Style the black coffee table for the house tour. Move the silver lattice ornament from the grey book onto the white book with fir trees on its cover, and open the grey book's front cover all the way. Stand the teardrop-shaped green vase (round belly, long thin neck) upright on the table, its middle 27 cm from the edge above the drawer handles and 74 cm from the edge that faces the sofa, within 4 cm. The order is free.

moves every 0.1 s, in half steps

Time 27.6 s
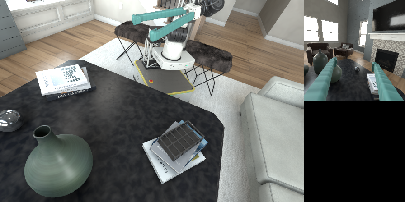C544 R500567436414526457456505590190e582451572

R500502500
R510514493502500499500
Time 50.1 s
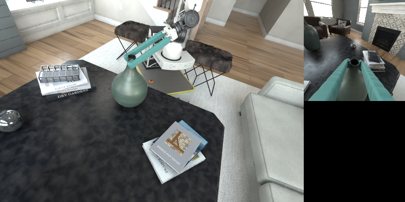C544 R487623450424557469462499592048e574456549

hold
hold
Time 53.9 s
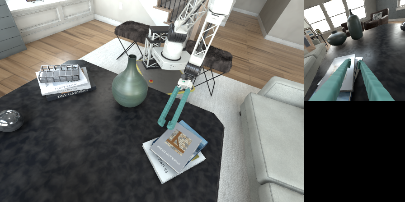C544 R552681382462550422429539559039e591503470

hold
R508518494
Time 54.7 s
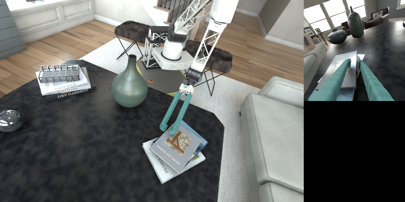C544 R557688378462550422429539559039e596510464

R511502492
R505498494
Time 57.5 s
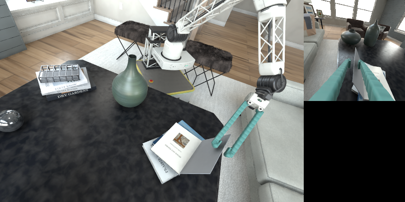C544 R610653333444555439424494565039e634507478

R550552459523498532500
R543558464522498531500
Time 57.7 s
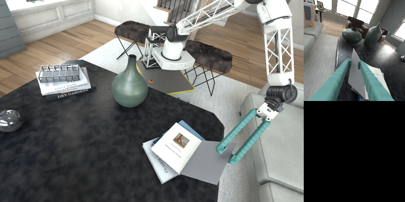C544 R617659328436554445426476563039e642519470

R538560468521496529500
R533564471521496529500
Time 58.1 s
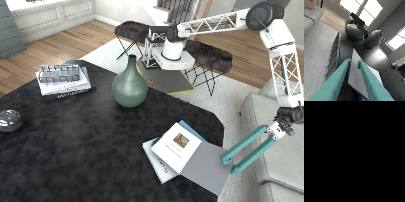C544 R624672321425549454434450555039e655544458

R518566484523498532500
R512562486522498531500
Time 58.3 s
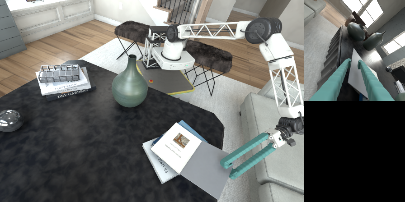C544 R627679320420544459440437550039e660559453

R507558490519496530500
R505548494518496529500
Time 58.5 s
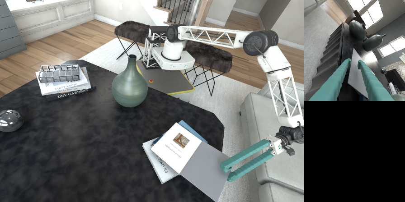C544 R627685319416539462447428544039e664573450

R505538496516496526500
R503524498510498517500
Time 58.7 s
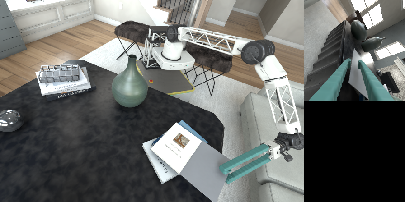C544 R628689318413534464453420538039e666583448

hold
hold
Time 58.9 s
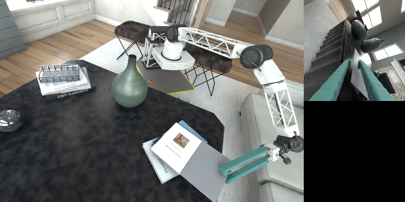C544 R628690318412532465456418537039e667588447

hold
hold
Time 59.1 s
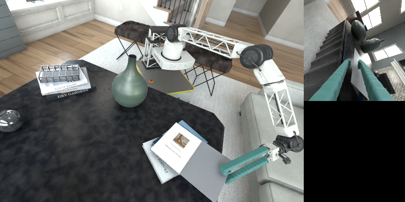C544 R628690318412531464456418537039e667587447

R510496490
R522488482500500500521
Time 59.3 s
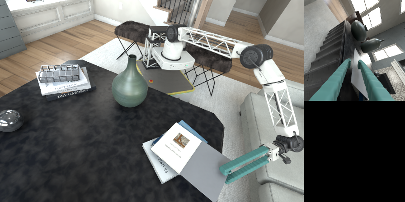C544 R628690318412531464456418537039e667588447

R533482474
R540472466500498500540
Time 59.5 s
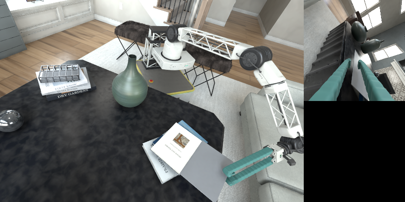C544 R632688315412532465456418537039e669591447

R540456466500498500540
R535438473498498501540
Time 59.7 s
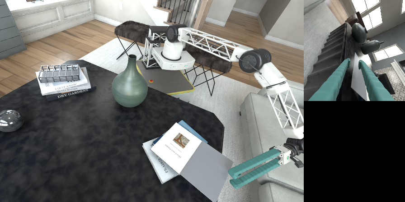C544 R637684311412532465455418536051e670594447

R530420491498498501540
R529410509498498501540
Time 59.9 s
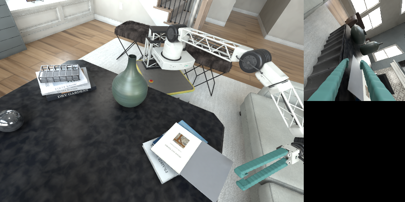C544 R640675310412532465455418536069e671593448

R528410525498498501540
R525424531500500503538
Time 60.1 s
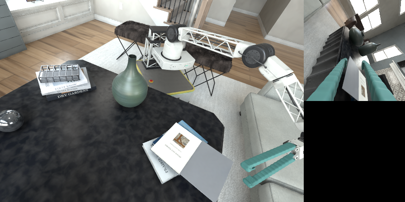C544 R643666312412532464455418536087e672585451

R519440530
R512462523
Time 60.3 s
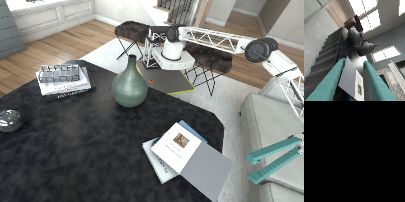C544 R645659316412531464456418536105e673579453

R505482511
R502496503
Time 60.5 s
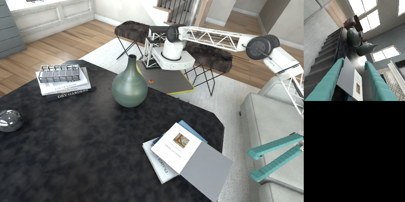C544 R646656317412531464456418536116e673576454

hold
R500502500500500500500
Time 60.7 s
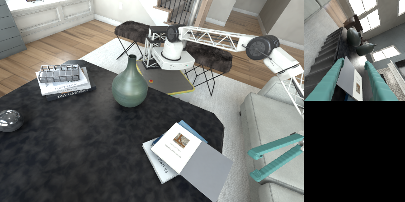C544 R646656317412531464456418536116e673577454

hold
hold
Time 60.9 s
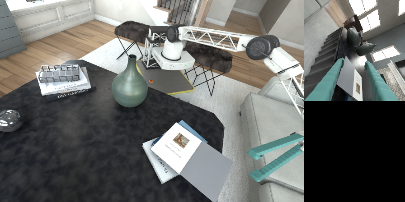C544 R646656317412531464456418536116e673576454

hold
hold
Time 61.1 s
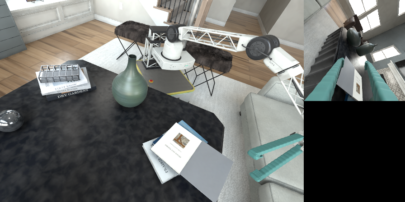C544 R646656317412531464456418536116e673576454

hold
hold
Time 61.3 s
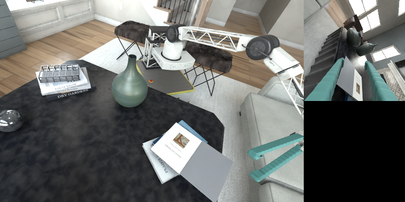C544 R646656317412531464456418536116e673576454

hold
hold
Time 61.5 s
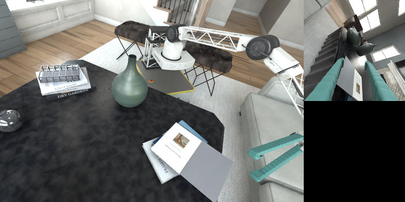C544 R646656317412531464456418536116e673576454

hold
hold
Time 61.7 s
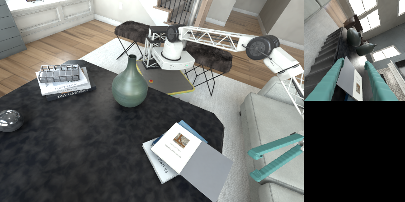C544 R646656317412531464456418536116e673576454

done
